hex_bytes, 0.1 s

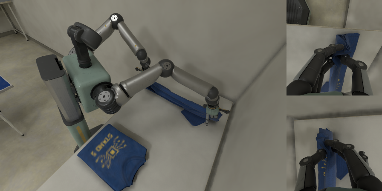R 557 808 583, 46 88 13, -41 33 -85, 3, tips 0 -22 144, 23 -14 139, 0 -2 145, -23 78 145. L 86 814 908, 13 97 19, 55 -23 81, 0, tips 0 14 142, 23 14 139, 0 -3 148, -23 9 142. Base. Camera 942, 5 74 67, 100 -7 0

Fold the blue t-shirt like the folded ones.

7EC86082A7BC7E6809FFF8008008008008008008008008008008008007FF7A18387EC7FE801FFE800800800800800800800800800800800800800800800
